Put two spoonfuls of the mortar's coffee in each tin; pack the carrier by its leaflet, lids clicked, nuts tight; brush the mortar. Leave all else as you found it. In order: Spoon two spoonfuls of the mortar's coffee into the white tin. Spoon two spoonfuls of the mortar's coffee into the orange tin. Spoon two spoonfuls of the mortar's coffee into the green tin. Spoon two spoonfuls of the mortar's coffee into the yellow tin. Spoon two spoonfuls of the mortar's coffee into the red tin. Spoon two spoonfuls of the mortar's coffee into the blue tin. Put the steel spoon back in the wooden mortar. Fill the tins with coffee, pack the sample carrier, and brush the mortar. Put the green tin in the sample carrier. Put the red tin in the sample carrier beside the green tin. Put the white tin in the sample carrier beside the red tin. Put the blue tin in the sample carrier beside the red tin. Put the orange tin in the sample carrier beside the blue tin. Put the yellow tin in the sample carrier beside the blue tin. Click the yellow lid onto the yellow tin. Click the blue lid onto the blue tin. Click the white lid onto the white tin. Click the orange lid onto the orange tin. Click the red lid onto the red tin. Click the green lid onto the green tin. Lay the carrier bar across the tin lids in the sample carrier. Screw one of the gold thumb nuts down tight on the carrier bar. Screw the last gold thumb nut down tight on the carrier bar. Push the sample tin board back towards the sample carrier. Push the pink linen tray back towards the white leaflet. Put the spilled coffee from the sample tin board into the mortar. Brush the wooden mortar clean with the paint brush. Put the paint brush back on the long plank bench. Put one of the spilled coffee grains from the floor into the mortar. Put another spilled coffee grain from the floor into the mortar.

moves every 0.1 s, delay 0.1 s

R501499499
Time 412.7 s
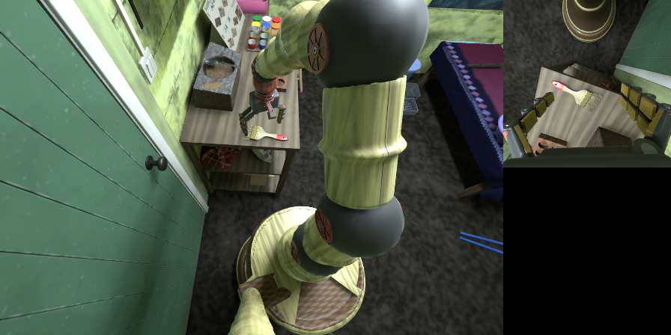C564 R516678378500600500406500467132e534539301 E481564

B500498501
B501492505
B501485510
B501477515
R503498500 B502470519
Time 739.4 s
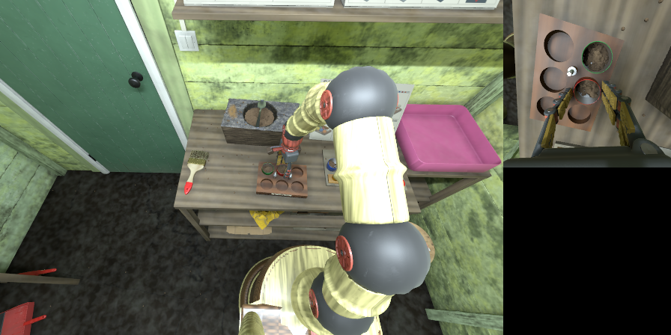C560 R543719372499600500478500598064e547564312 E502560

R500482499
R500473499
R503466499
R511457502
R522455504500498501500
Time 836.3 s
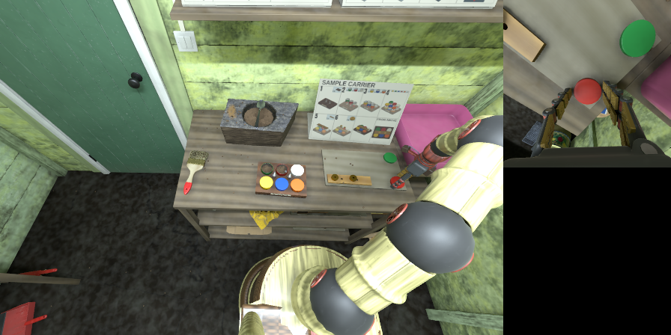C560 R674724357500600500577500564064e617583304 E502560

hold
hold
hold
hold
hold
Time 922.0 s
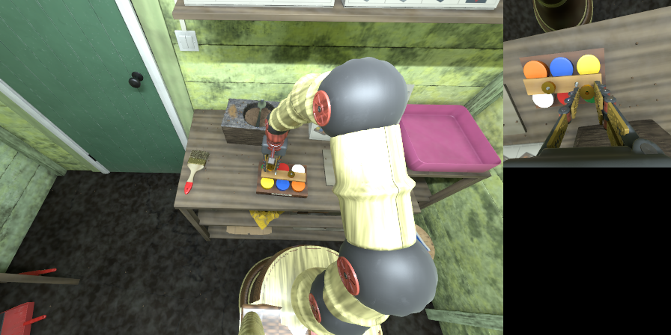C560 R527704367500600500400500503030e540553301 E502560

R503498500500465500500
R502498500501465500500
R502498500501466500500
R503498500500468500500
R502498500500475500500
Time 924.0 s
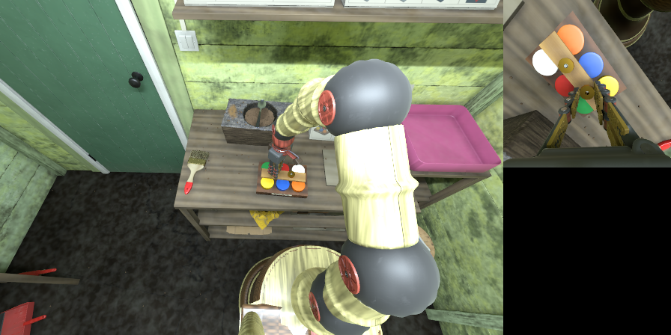C560 R533708363500600499433500425030e543555302 E502560

hold
hold
R501503499
R501507499501503500500
R501505499501521500500
R501501500500541501500
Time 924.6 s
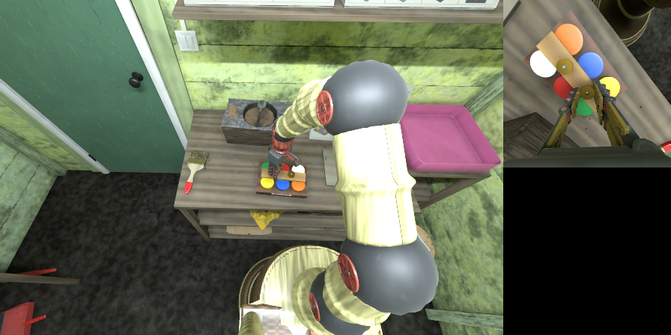C560 R533710364500600500424500435030e542556303 E502560

R501501500500551501500
R501501500500553500500
R501501500500553500500
R501501500500552500500
R501501500500552500500
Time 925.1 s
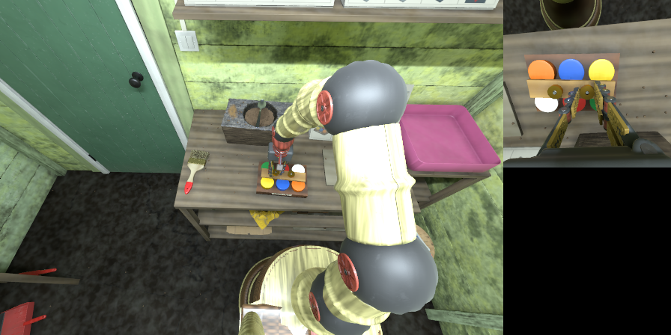C560 R533710364500600500403500526030e542556304 E502560

R501501500500553500500
R501501500500553500500
R501501500500552500500
R502501500500552500500
R502501500500553500500
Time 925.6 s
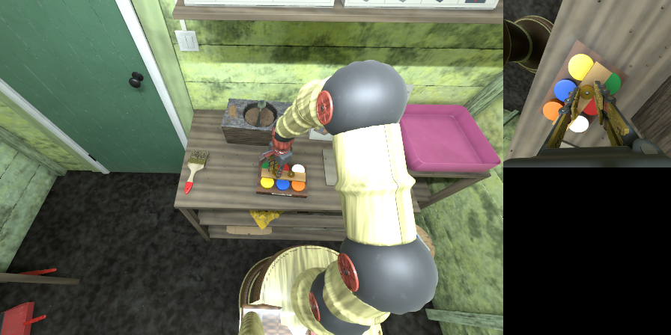C560 R532710364500600500468500595030e542556303 E502560

R502501500500553500500
R502501500499553500500
R502500500499553500500
R502500500500552500500
R502500500500552500500
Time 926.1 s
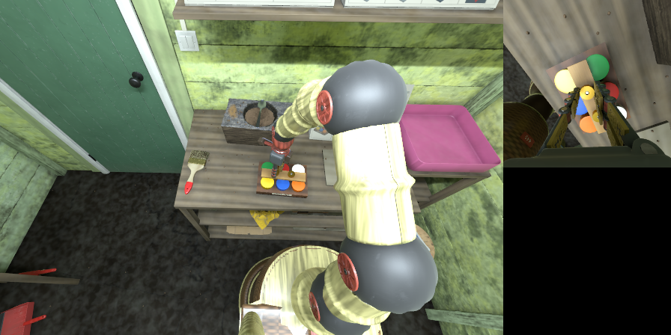C560 R533710364500600500554500584030e543556303 E502560

R502500500500549500500
R502500499500531500500
hold
R502500499500502500500
hold
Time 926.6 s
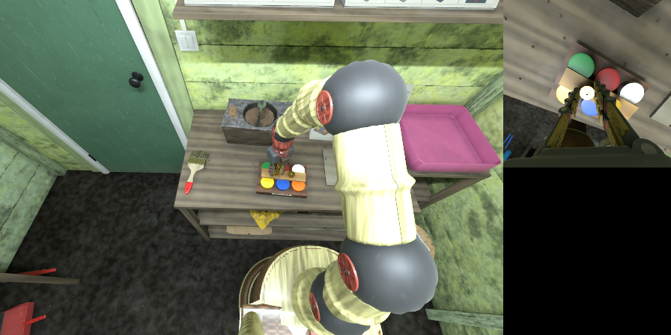C560 R533710364500600500591500542030e543556303 E502560

R502500499500500500510
R502500499500500500508
hold
hold
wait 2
R501500499500499500500
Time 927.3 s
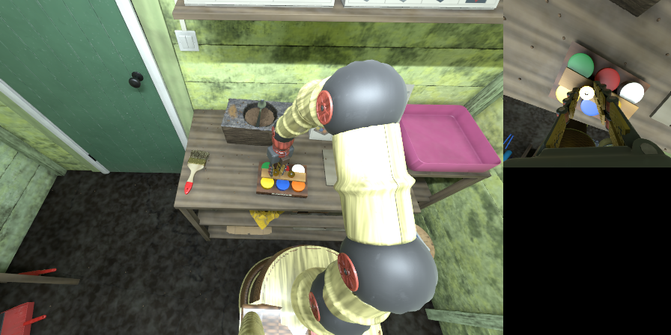C560 R533711364500600500591500542037e542556303 E502560

R501500499500492500500
R501501499500482500500
R501501499500467501500
R500499499500454501500
R501498499501448500500
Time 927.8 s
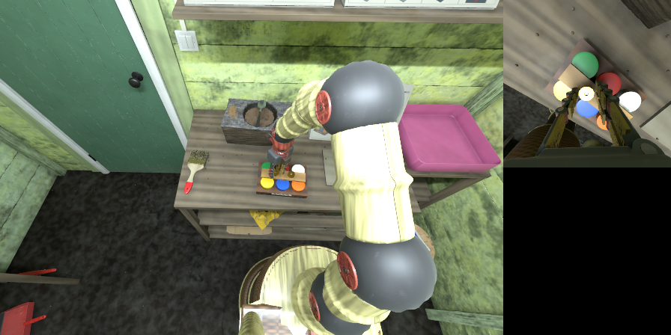C560 R533712364500600499569501573038e542557304 E502560

R501498499501447500500
R501499498500448500500
R501499499500448500500
R501499499500447500500
R501498499500447500500
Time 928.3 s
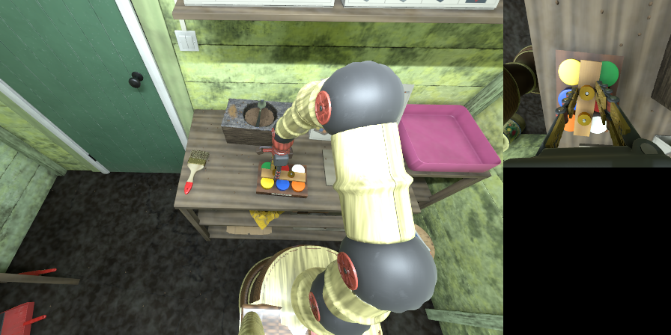C560 R533712364500600500476500597038e542557304 E502560

R501498499500447501500
R501498499501447501500
R501499499501448500500
R501498498500448500500
R501498499500447500500
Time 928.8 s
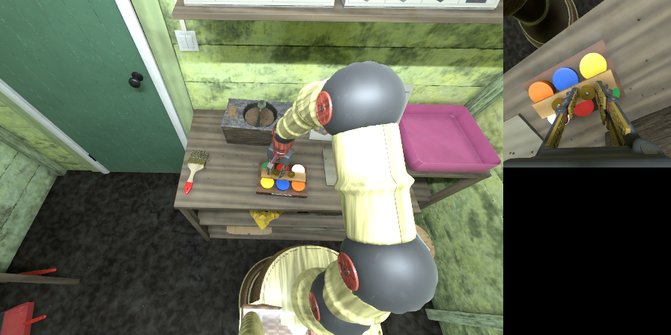C560 R533712364500600500405500532038e542557304 E502560

R501499500501447500500
R501499499501447500500
R501498498500448500500
R501498499500448500500
R501498500501447500500
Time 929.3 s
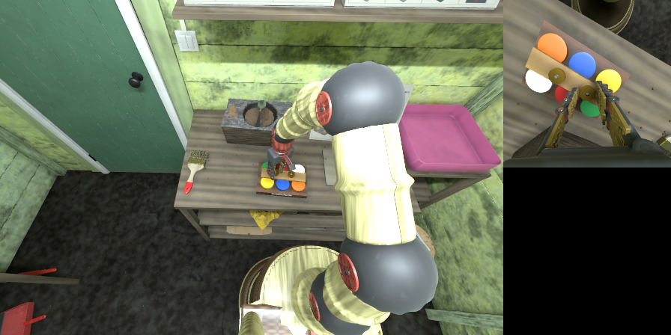C560 R533712363500600500416500446038e542557303 E502560

R501499499501447500500
R501499499500447500500
R501498499500447500500
R501498499501448500500
R501498499501448500500
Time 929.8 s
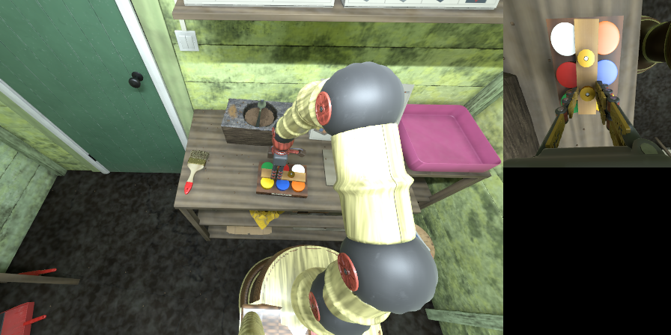C560 R533712364500600500511500401038e542557303 E502560

R501498499500447500500
R501498499500447500500
R501499499500448500500
R500499499501448500500
R500498499501451501500
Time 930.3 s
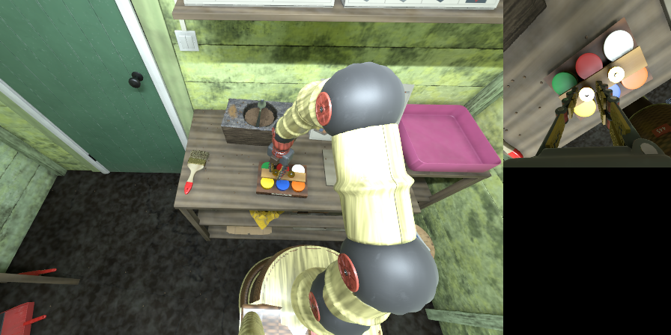C560 R533712364500600500589500455038e542557303 E502560

R501498499500469501500
R501498499500489500500
R501499499
hold
R501498499500501500482
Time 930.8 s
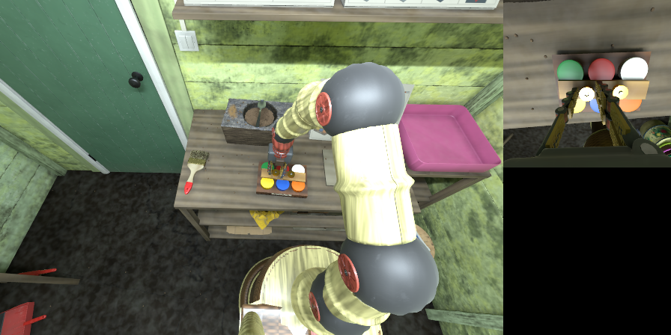C560 R533712364500600500600500491038e542557303 E502560

hold
hold
hold
R501499499
hold
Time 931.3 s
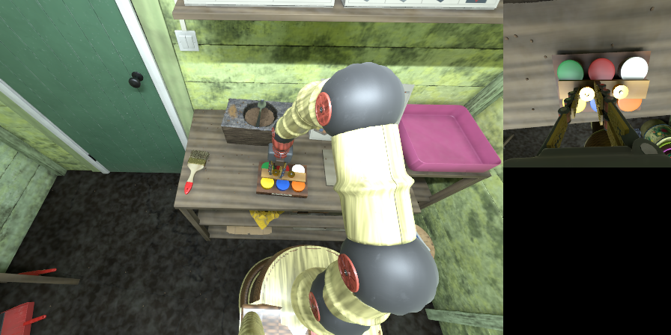C560 R533712364500600500600500491030e543557303 E502560

hold
hold
R502499499500503500500
R502499499500523500500
R502499499500544500500
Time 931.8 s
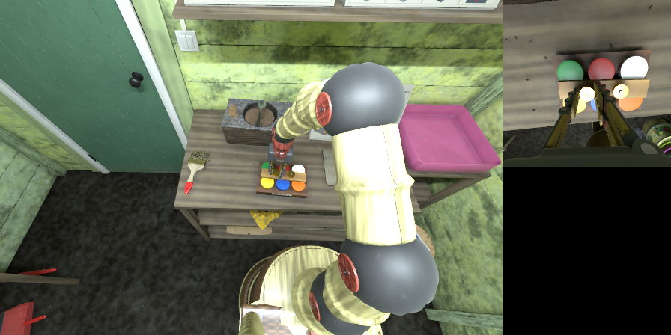C560 R533712364500600500597500477029e543557303 E502560

R502499499500553500500
R502499499500554500500
R501499499500555500500
R501499499499555500500
R501499499499555500500
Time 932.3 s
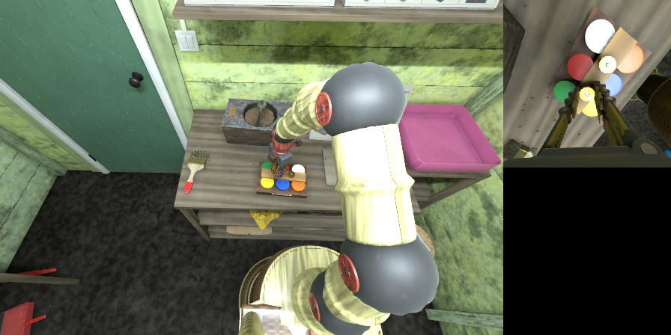C560 R533712364500600500541500409029e542557303 E502560

R501499499500555500500
R501498499500554500500
R501498499499554501500
R501498499500554501500
R501498500500554500500
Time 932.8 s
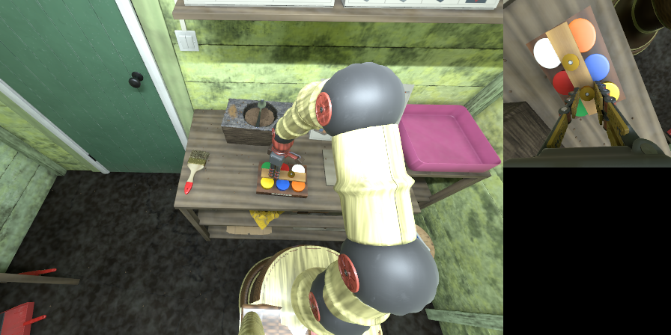C560 R533712363500600500443500418029e543557303 E502560

R501498500499555501500
R501498500500555501500
R501498500500554500500
R501498500500554500500
R501498500500554500500
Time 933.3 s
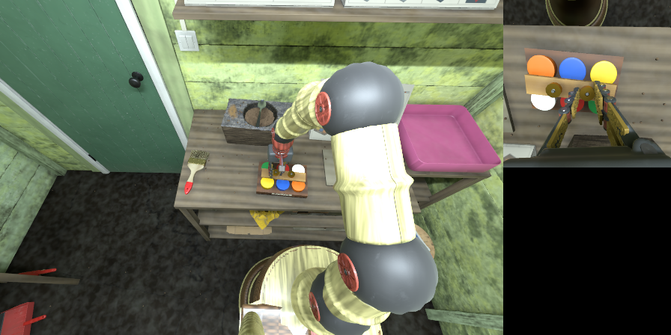C560 R533712363500600499401500517029e542557304 E502560

R501498500500554500500
R501498501500555500500
R501498501500555500500
R502498501500554500500
R502498500500554500500
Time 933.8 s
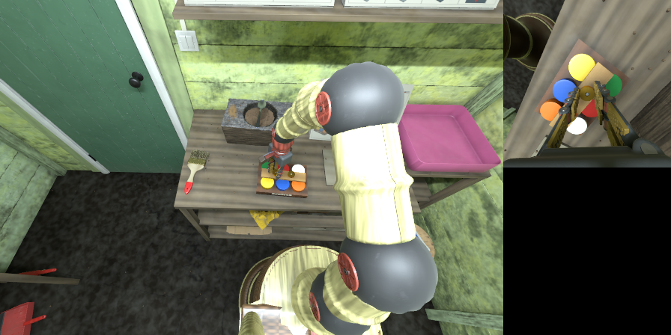C560 R533712364499600500464500593029e543557304 E502560

R502498500500554500500
R502498500500554500500
R502498500499555500500
R502498500499555500500
R502498500499554500500
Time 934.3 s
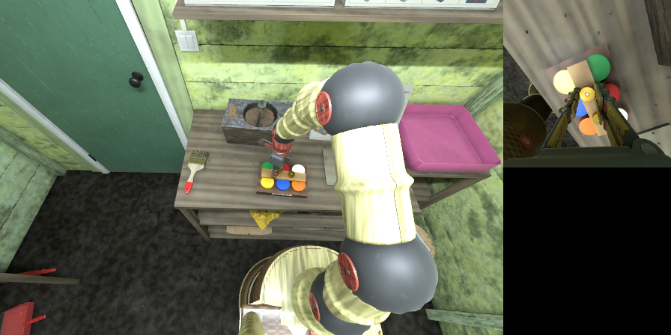C560 R533712364500600500562500578029e543557304 E502560

R502498500499550500500
R502498500500531500500
R502498499500511500500
hold
hold
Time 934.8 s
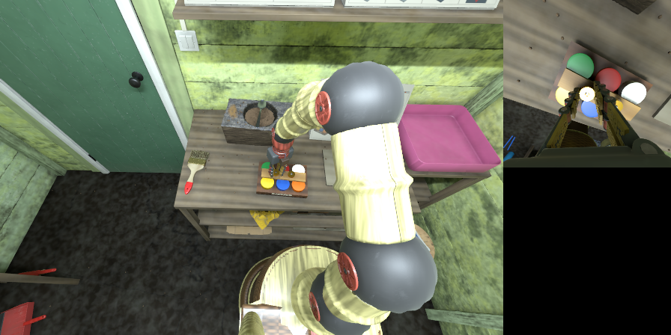C560 R533712364500600500592500540029e543557304 E502560

R502498499500500500510
R502498499500500500508
R502498499500499500500
hold
hold
hold
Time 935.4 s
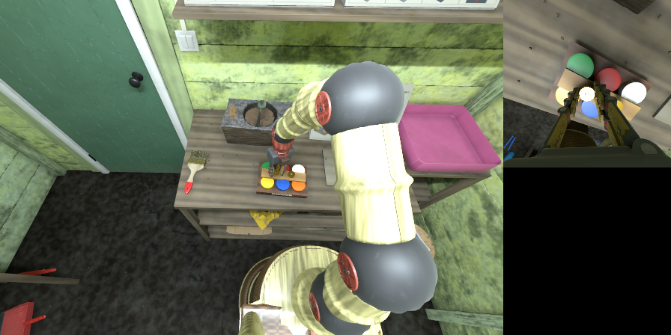C560 R533712364500600500592500540035e543557304 E502560

R502497500500496500500
R501498499500477500500
R500499499500456500500
R500499499501447500500
R501498499501446500500
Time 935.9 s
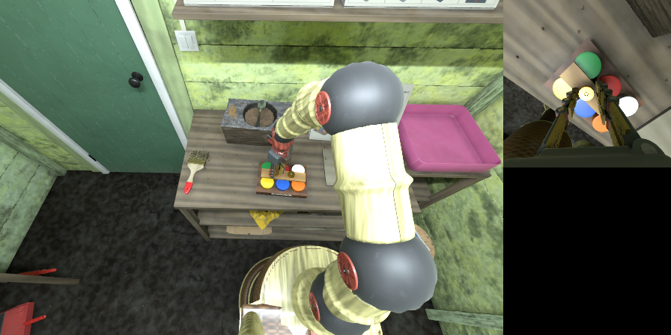C560 R533712364500600500557500582037e542557304 E502560

R501498498500446500500
R501498498500446500500
R501498499500446500500
R501498499500446500500
R501499499500446501500
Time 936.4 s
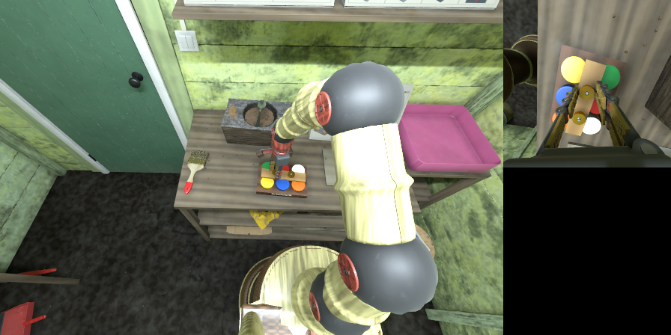C560 R533712364500600500469500595037e542557303 E502560

R501499499500446501500
R501498499501446500500
R501498499501446500500
R501498498500446500500
R502499499500446500500
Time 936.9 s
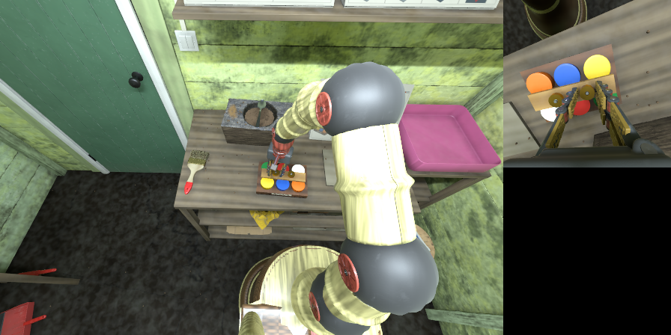C560 R533712364500600500401500513037e542557303 E502560

R501499500501446500500
R501498499501446500500
R501498499500446500500
R501498499500446500500
R501499499501446500500
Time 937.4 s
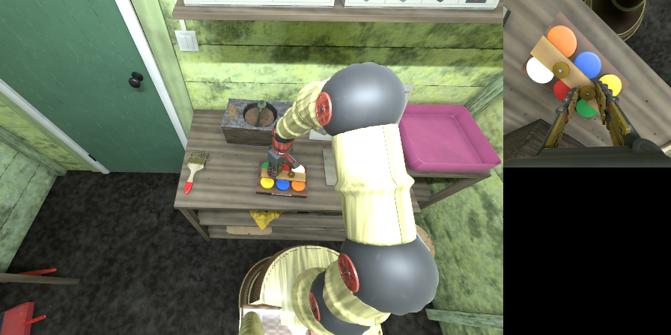C560 R533712364500600499438499422037e542557303 E502560

R501498499501446500500
R501498499500445500500
R501498500500446500500
R501499500501446500500
R501499499501446500500
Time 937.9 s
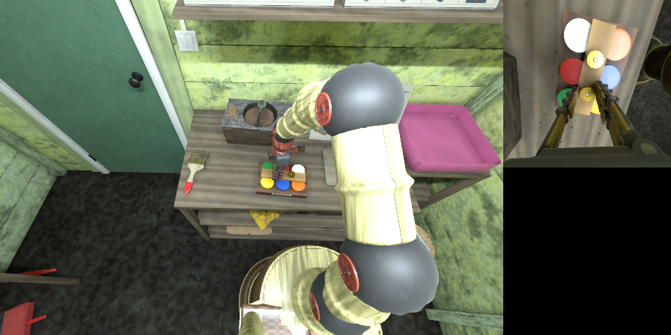C560 R533712364500600500525500403037e542557303 E502560

R500498499500446500500
R500498499500446500500
R501498499500446501500
R501498499500450501500
R501498499501469500500
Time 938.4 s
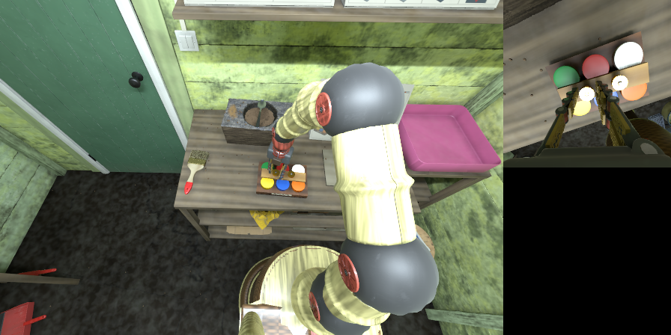C560 R533712364500600499598500480037e543557303 E502560

R501499499501489500500
hold
hold
R501498499500500500483
hold
hold
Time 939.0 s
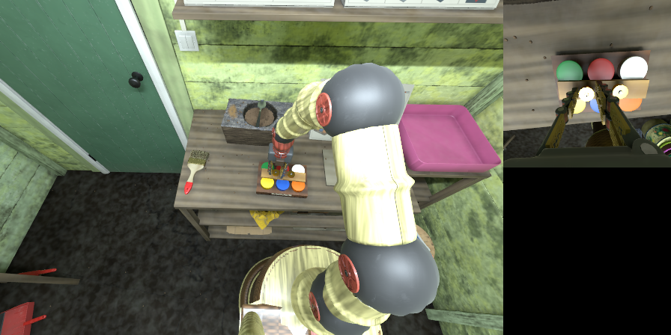C560 R533712364500600500599500490037e542557303 E502560

hold
hold
hold
hold
hold
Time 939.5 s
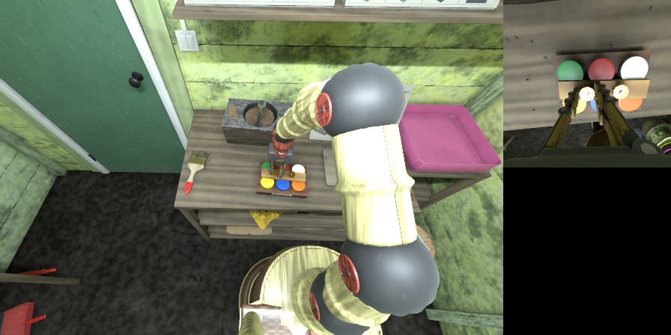C560 R533712364500600500599500489030e543557303 E502560

R502498499500504500500
R502498499500523500500
R502498499500543500500
R502498499500553500500
R501498499499555500500
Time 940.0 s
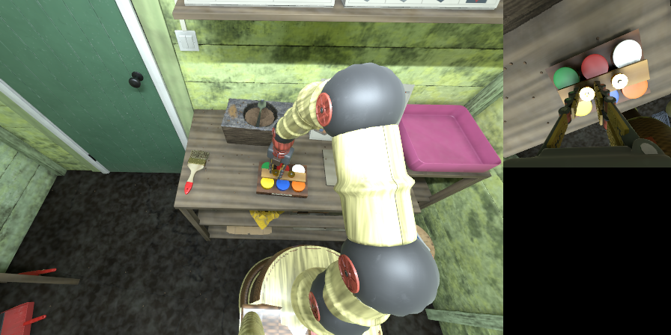C560 R533712364500600500580500440029e543557303 E502560

R501498499499555500500
R501498499500554500500
R501498499500554500500
R501498499499554500500
R501498499499554500500
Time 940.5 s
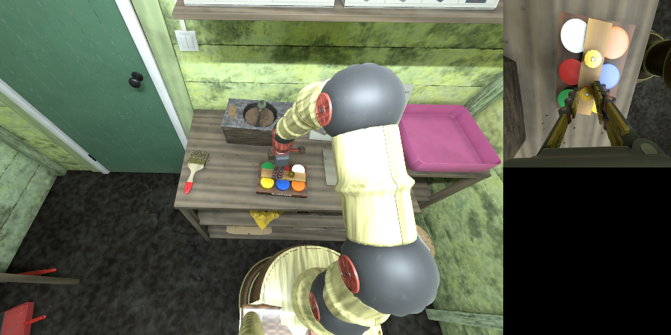C560 R533712364500600500500500400029e543557303 E502560

R500498500499554500500
R500498500500555501500
R500498500500555501500
R501498500500554501500
R501498500500554501500
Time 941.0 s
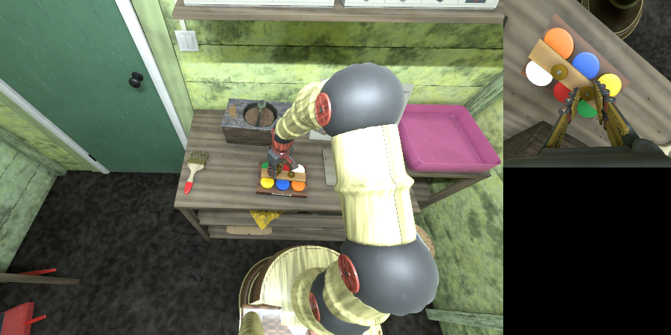C560 R533712363500600500409500458029e542557303 E502560

R501498501500554501500
R501498501500554501500
R501498501500554501500
R501498501500555500500
R501498501500555500500
